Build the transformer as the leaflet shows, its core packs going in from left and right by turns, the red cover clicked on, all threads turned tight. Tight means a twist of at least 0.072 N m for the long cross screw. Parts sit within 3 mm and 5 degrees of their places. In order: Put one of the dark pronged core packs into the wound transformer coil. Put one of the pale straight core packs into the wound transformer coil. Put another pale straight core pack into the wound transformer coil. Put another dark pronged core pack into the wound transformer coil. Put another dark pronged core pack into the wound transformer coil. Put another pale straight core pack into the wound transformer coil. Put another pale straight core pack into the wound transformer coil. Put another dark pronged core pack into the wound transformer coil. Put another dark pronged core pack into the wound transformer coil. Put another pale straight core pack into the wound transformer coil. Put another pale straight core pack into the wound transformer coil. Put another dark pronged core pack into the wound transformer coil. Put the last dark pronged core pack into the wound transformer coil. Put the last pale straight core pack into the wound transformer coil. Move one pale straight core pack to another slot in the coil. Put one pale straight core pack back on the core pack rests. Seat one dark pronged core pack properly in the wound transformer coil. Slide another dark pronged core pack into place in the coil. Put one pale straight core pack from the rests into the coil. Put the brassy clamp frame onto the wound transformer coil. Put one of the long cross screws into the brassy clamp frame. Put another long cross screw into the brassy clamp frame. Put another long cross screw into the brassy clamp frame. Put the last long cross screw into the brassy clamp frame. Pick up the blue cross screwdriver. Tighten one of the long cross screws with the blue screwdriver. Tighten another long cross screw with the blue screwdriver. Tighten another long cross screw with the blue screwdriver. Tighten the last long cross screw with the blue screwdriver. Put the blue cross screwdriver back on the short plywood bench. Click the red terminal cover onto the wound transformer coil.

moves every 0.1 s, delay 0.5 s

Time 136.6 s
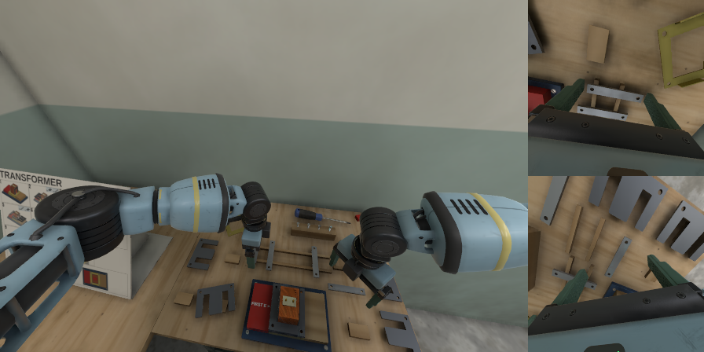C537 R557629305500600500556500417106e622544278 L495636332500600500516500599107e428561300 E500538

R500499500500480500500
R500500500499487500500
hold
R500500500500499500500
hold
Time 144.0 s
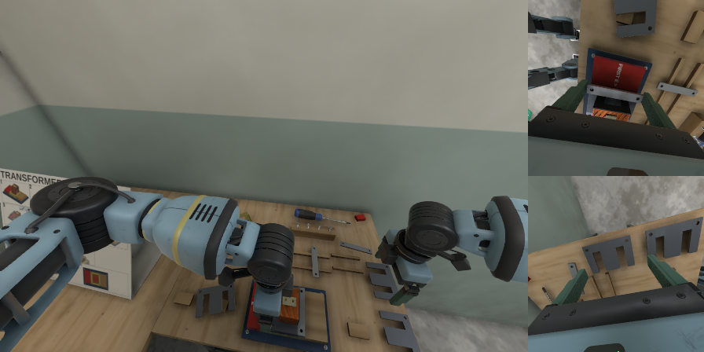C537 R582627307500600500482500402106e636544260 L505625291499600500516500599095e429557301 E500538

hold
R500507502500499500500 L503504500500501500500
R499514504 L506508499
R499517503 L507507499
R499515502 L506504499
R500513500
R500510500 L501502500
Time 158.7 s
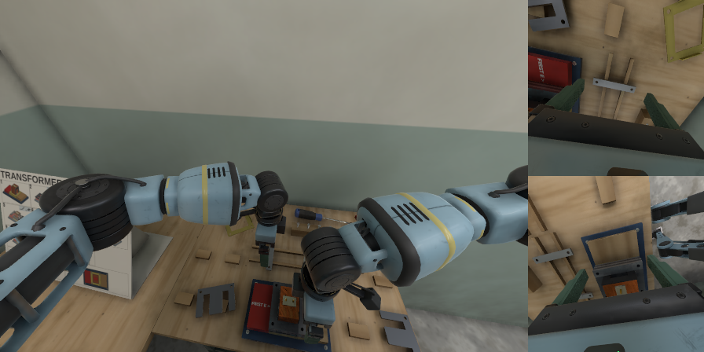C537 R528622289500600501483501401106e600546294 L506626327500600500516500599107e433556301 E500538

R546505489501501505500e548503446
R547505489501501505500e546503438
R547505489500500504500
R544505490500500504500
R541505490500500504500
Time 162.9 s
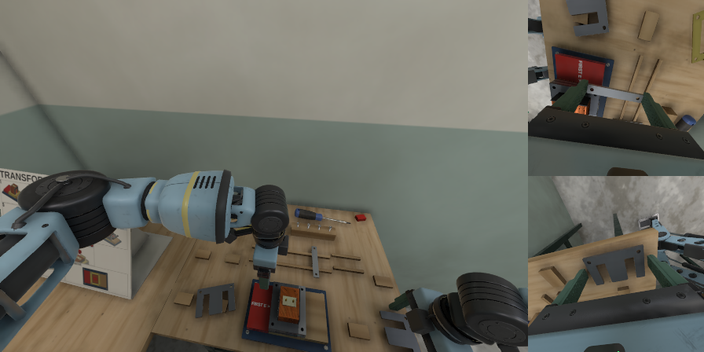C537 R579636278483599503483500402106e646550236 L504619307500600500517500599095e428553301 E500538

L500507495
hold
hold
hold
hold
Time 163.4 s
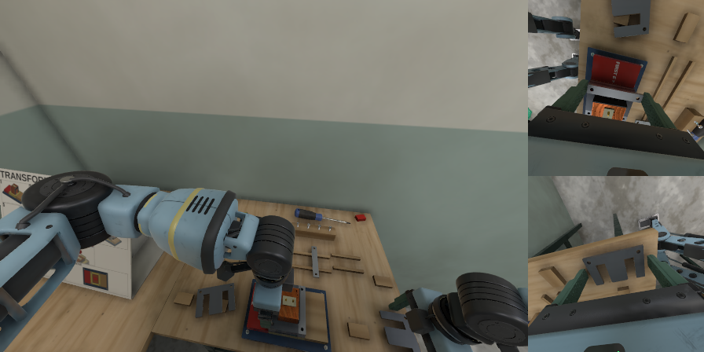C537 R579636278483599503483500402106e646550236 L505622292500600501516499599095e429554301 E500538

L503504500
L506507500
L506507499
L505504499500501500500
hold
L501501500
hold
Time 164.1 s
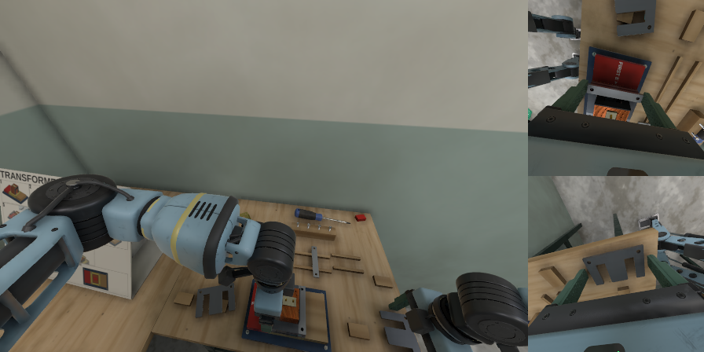C537 R579636278484599503483500402106e646550236 L506624291500600500516500599095e429556301 E500538

hold
R500500500500500501479 L500501500500500500511
hold
R500500500500500500500
hold
R499495500 L498495501
R498485500 L495486501
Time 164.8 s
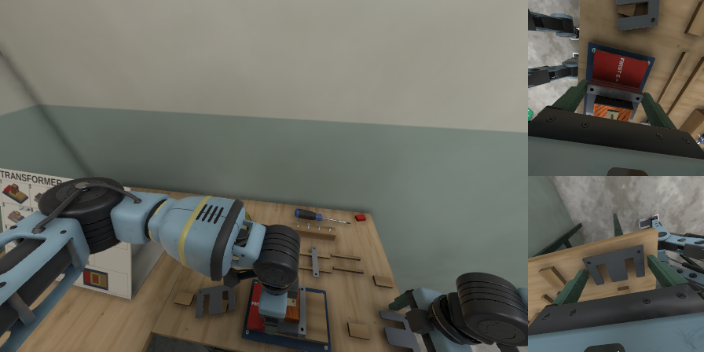C537 R579636278484599503483500402106e646550236 L507625291500600500517500599095e432557301 E500538

R491478502 L487484502
R480478505 L478492503500501500500
R468482507 L473499505500507500500
R459487509 L472502505500515500500
R455491509 L474504504500523500500e475494495
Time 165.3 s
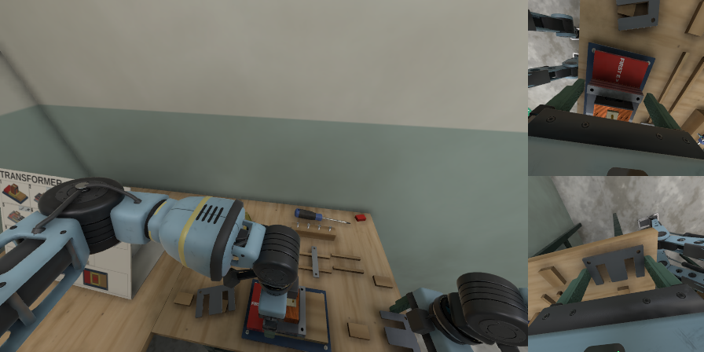C537 R579635278483598503483500402095e646550236 L507625291500600500517500599106e431557301 E500538

R453493509500500500500 L475506504500529500500e477494494
R452492510 L475506504500532500500e477496493
R452492510 L475506504500533500500e477496492
R456493508 L475507504500533501500
R462493508 L475506505500534501500
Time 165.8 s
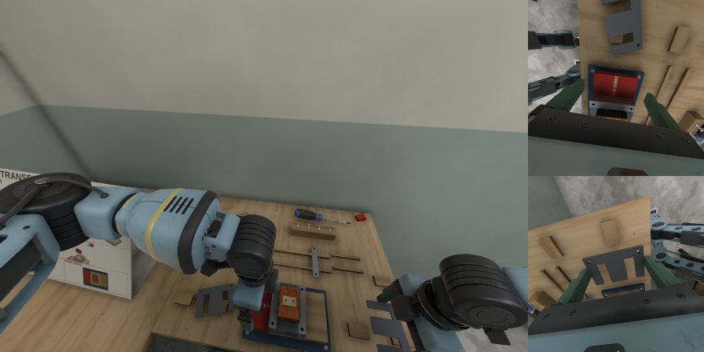C537 R566625281483599503483500402095e642548248 L496621293500600500528500596106e419554299 E500538

R472498505 L476506504499533500500
R484504503 L478505503500530500500
R493506502 L482504502500524500500
L488503502500517500500
L493502502500509500500
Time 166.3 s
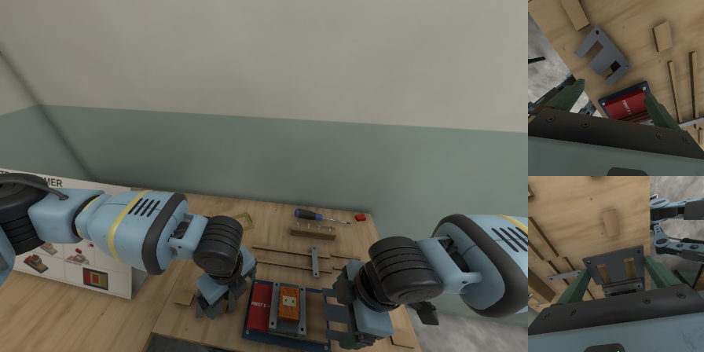C537 R541621286484599503483500402095e624547277 L482624295500600501577500564106e407551296 E500538

L497501501500503500500
L499500500
hold
hold
hold
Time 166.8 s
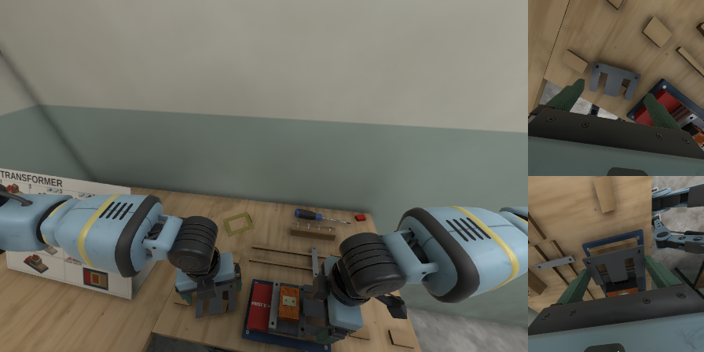C537 R532622288483599503483500402095e616549284 L471627297501600500598499519106e397550291 E500538

R495504501 L501507500
R491507502 L501514500500501501500
R489505502 L500517500e504507502
R487501503 L500516500500500500500e503506501
R484499503 L500514500e502506501
R482499503 L500511499
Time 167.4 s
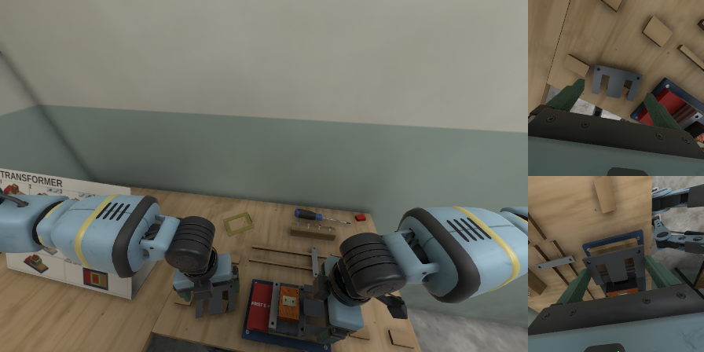C537 R532622288483599503483500402095e616549284 L471628297501600500599499517106e396550291 E500538

R482500503e482499511
R483500503
R487501503
R491501502 L500501500
hold
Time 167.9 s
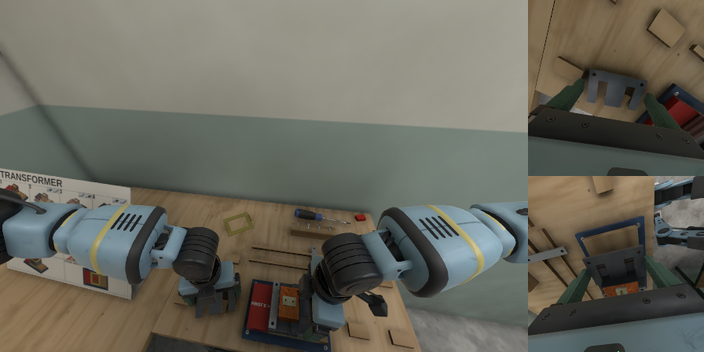C537 R525624289483599503483500402095e609551289 L471636297500600500599500516106e398554291 E500538

hold
hold
R499501501501500500511 L500500500500500500479
hold
hold
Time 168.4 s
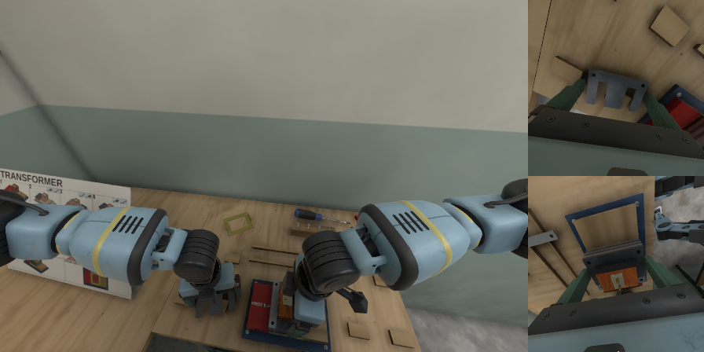C537 R518624291483599503483500401095e601551293 L471637297500600500599500516106e398555292 E500538

hold
R503495499 L500494500500499500500
R507487498 L502484500500497500500
R515485499 L507478499500491500500
R526491500 L515480497500482500500
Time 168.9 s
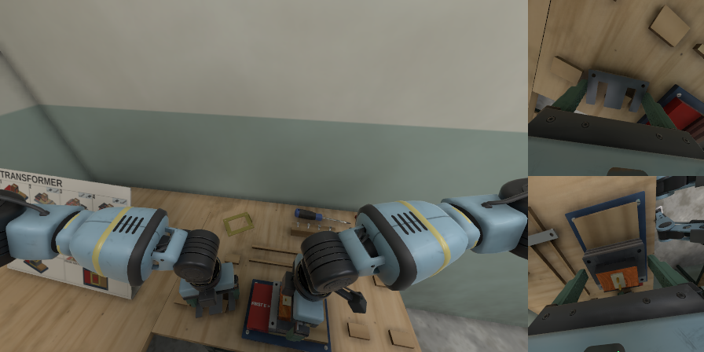C537 R517625291483598504483501401106e601551293 L471637297500600500599500516096e398555291 E500538

R530497509499500498500 L522484497500474500500
R528500523499500496500 L526487496500470500500
R525500536499500494500e508490494 L526490496500467500500e523499511
R526500544498500493500e503490498 L526490496500466499500
R526499547498499493500e498492501 L527489496501466499500
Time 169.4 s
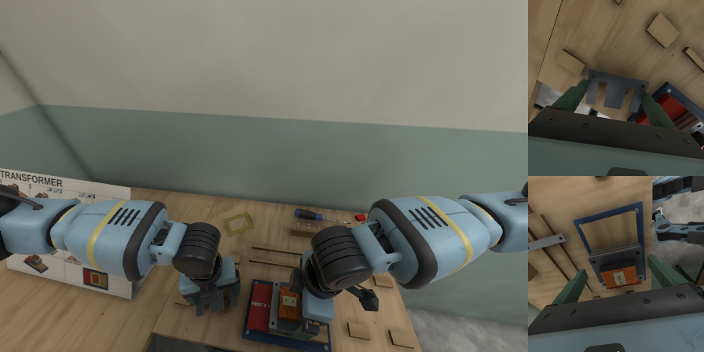C537 R522620290483598504483501401106e605549291 L473630297500600500596500526096e399552292 E500538

R525499545499499493500 L527490495500466500500
R521499537500500494500 L526491495500468500500
R514500526500500496500 L522492496500472500500
R507500514500500497500 L517496497500479499500
R502500506 L510503498500487499500
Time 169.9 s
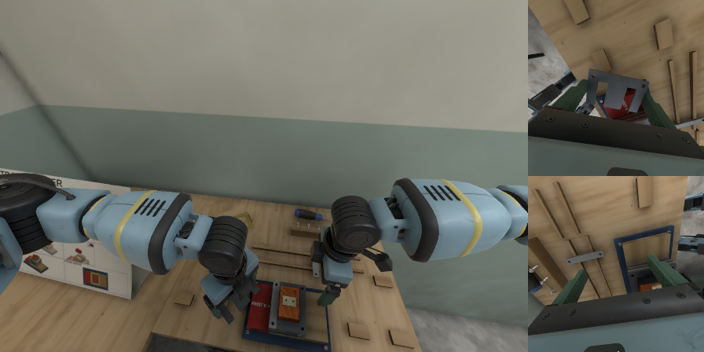C537 R538620307492600501483500401106e613545286 L487624295500600500565500576096e410552297 E500538

L504506499500493500500
hold
hold
hold
hold
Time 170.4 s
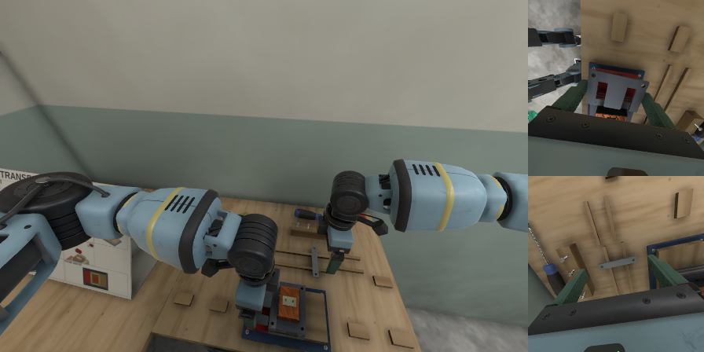C537 R546619322500600500484500401106e611544288 L498620292500600500520500598096e421554300 E500538

hold
L502504500
L503508500
L504507499
L506502499
L508500499
L508500499
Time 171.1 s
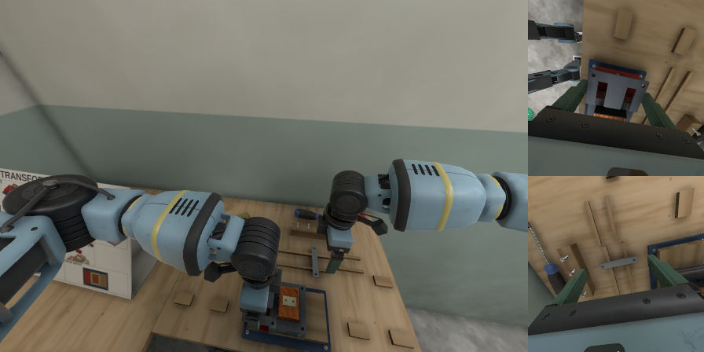C537 R546619322500600500484500401106e611544288 L499622292500600500516500599096e423555300 E500538

L505500499
hold
hold
L510500499
L519500497
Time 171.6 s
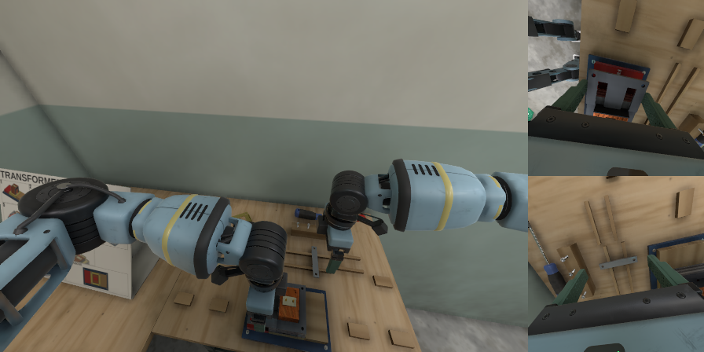C537 R546619322500600500484500401106e611544288 L502624292500600500517500599096e426557300 E500538

R501500500 L522500496
L527500496
L522501496
L511501497e511498501
L504501499
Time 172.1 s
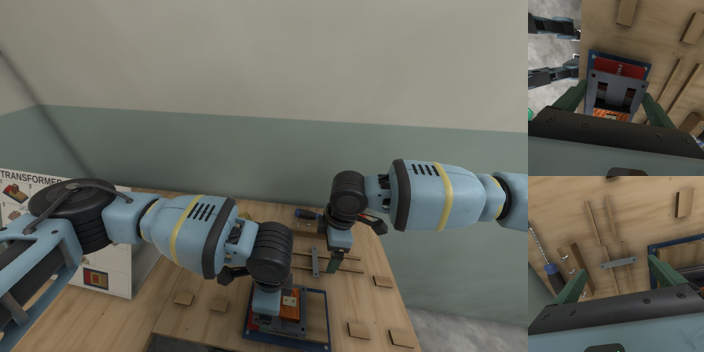C537 R546619322501600500484500401106e611544288 L505624291498600500515501599096e429557301 E500538

hold
hold
hold
hold
L500501500500500500511
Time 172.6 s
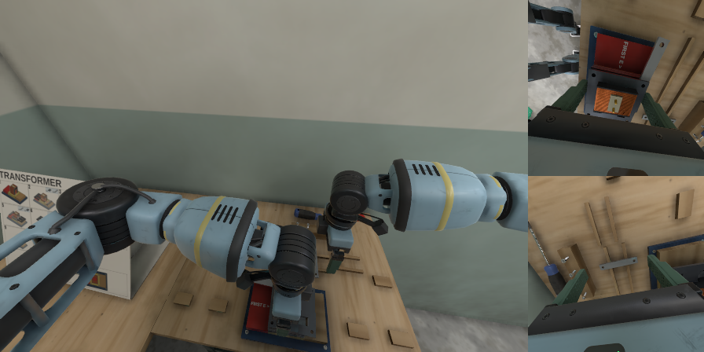C537 R546619322500600500484500401106e611543288 L513624290500600500516500599096e437557301 E500538

hold
hold
hold
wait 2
R497505500 L498494500
R491513501 L495484501
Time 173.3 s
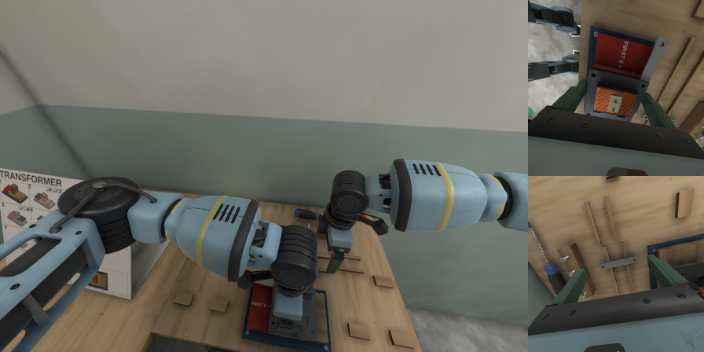C537 R546619322500600500484500401106e611543288 L514624290499600500516500599096e438557301 E500538

R488517502 L487480503500499499500
R489516502e488506507 L477484505500498500500
R493511501 L474491512500492500500
R497505500 L477497522500483500500
L481503530499474500500
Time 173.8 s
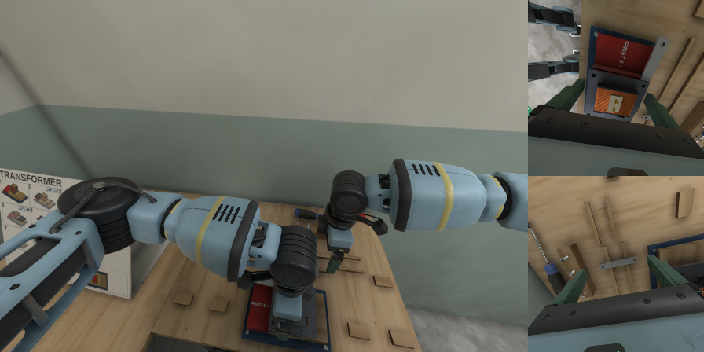C537 R545620322500600500483500401106e610544288 L513623290500600500516500599107e438557301 E500538

R500500501 L484506536500468500500
L485508539500464500500
L485508540500464500500e491503498
L485509539500464500500e494502498
L486508538501465500500
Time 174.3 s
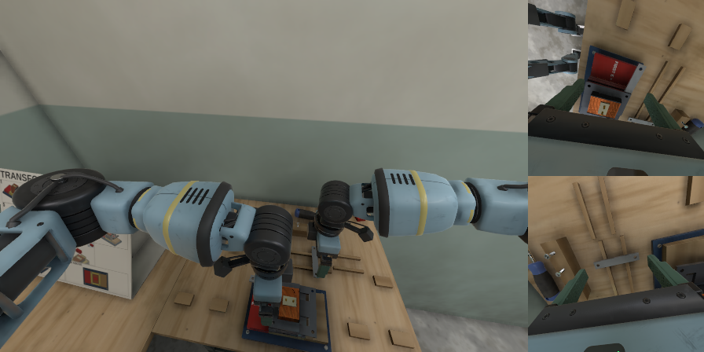C537 R541627323501600500483500401106e606547291 L503617296500600500503500600107e426553301 E500538

L487507535501468500500
L487507534501469500500
L487507535500468500500
L487508537500467500500e505503501
L486508539501465500500e508502502
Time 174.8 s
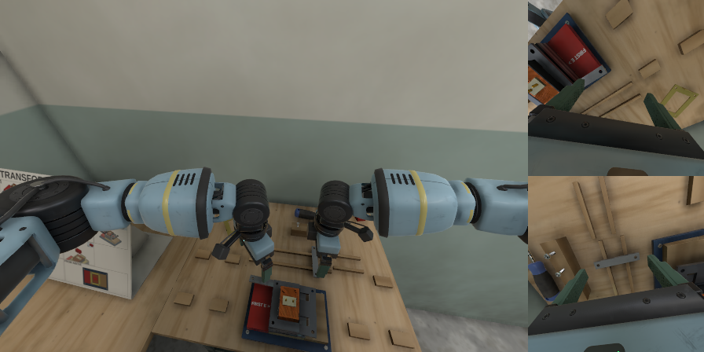C537 R541627323500600500483500401106e606547291 L495621317500600499441501581107e419556299 E500538

L485507539501464500500e511503502
L485507538501465500500
L487507536501467500500
L489507529500473500500
L493504520500482500500
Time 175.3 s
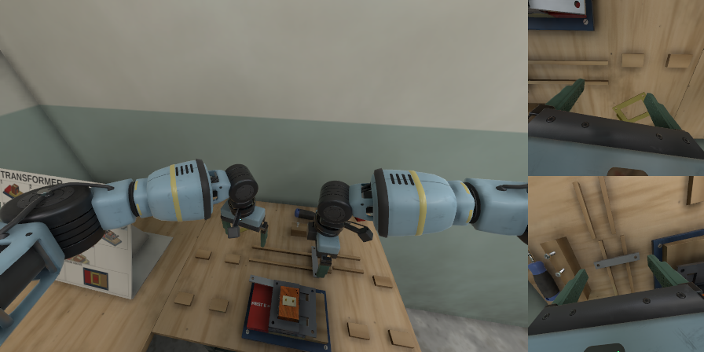C537 R541627323500600500484500401106e606547291 L488625336500600499405501531107e420558299 E500538

L496502511501490500500
L498500505501496500500
hold
hold
hold
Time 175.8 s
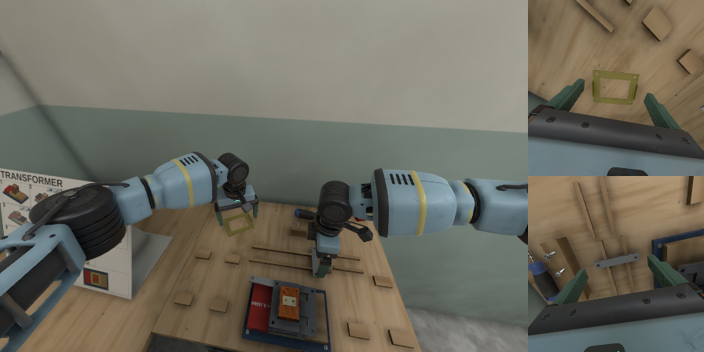C537 R541627323500600500484500401106e606547291 L480629356500600499405500469107e428561300 E500538

hold
R500507500 L500508500
R499514500 L501515500500501501500
R499517500500499500500 L501518500
R500516500 L500515501500501500500
R500514500 L500513500
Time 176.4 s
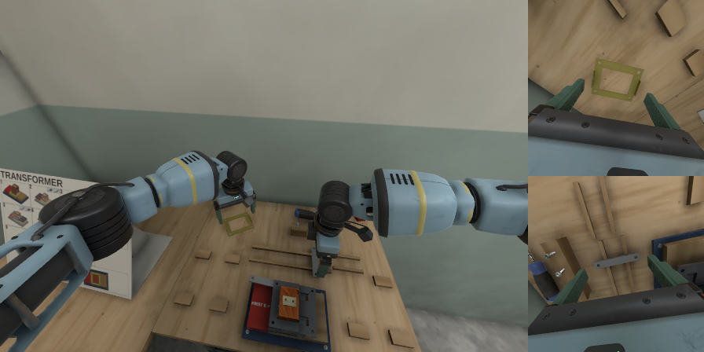C537 R541627323500600500484500401106e606547291 L479629359500600500408500460107e430562300 E500538

R500510500 L500510500
R500505500 L500505500
hold
L500500500
R500500500
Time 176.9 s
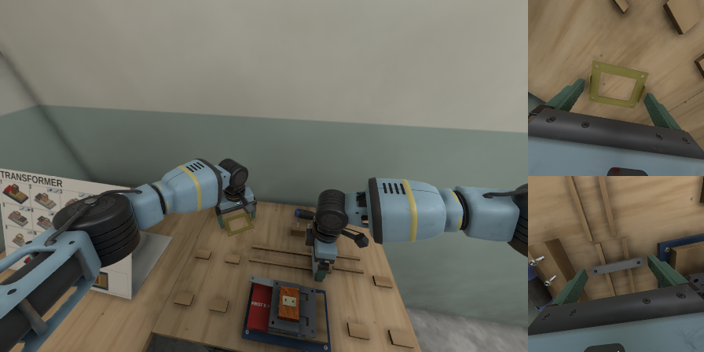C537 R541634323500600500484500401106e605551291 L479637359500600500408500461107e433565300 E500538

R500500500500500500479
hold
hold
hold
R500498500
R500490499
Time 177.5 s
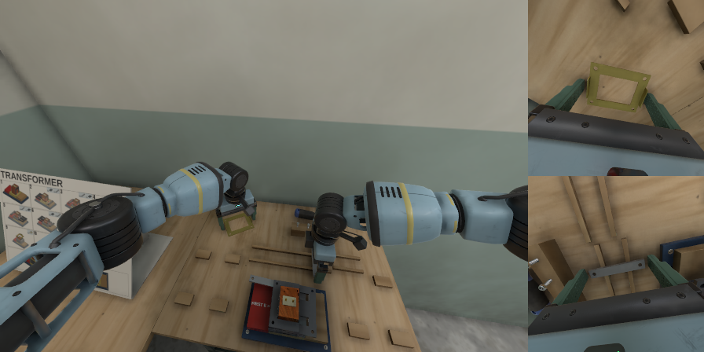C537 R541636323500600500484500401106e604553292 L479639359500600500408500461107e433567299 E500538

R499482496
R498482488
R496486479e507489497
R495489474e506491497
R495492471e504493498
R493492471e503496499
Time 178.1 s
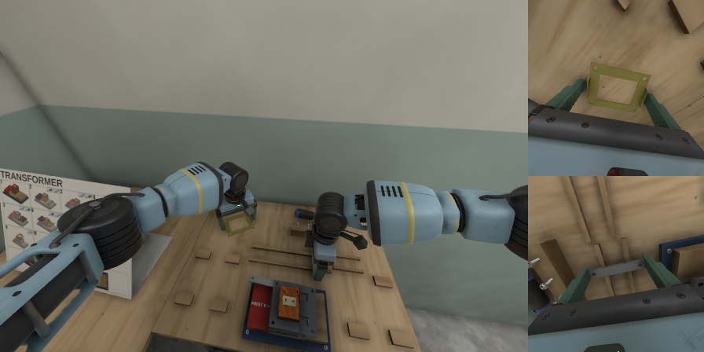C537 R541633323500600500484501401095e605551291 L479639359500600500408500461107e433566299 E500538

R490491471e501498500
R485488469500501500500e495495503
R481487466e490495506
R480488467e486496508
R483490473500501500500e486496508
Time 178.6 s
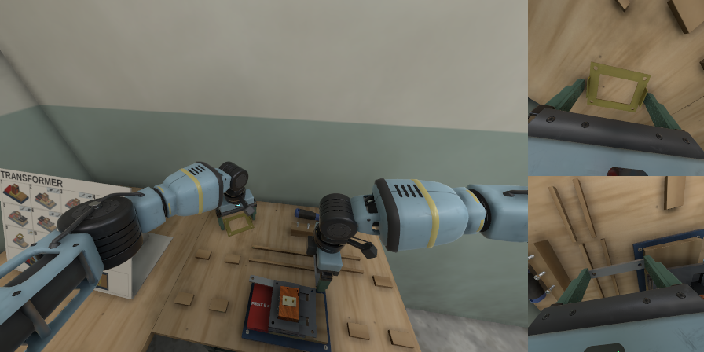C537 R538627312500600501484501401095e607547290 L479639359500600500408500461107e433566299 E500538

R488497482
R493504490
R497504496
hold
hold
